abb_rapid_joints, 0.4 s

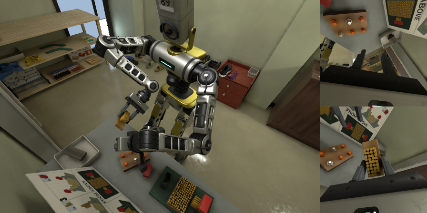R joints 108 -2 -115 120 -142 96 75, 427 45 186, 90 5 -43, 37 -59 72, 43. L joints 48 32 -18 94 -104 100 97, 510 171 189, 19 -60 -78, 82 -34 45, 45. Torso joints 406. Base. Camera 611 479 754, -48 -49 -73, -74 67 4
T_ROB_R: MoveAbsJ [107.7,-1.8,-115.2,120.4,-142.4,95.7,75.2], vmax, fine, tool0;
T_ROB_R: g_MoveTo 42.9;
T_ROB_L: MoveAbsJ [47.6,31.5,-18.2,94.3,-104.2,100.4,96.5], vmax, fine, tool0;
T_ROB_L: g_MoveTo 45.1;
Set_torso [406.0];
Set_base [0.0,0.0,0.0];

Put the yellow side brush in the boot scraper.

T_ROB_R: MoveAbsJ [114.9,-5.1,-119.6,123.4,-147.3,95.3,68.0], vmax, fine, tool0;
T_ROB_R: g_MoveTo 32.9;
T_ROB_L: MoveAbsJ [52.7,40.2,-25.9,90.5,-83.2,101.8,108.3], vmax, fine, tool0;
Set_torso [405.0];
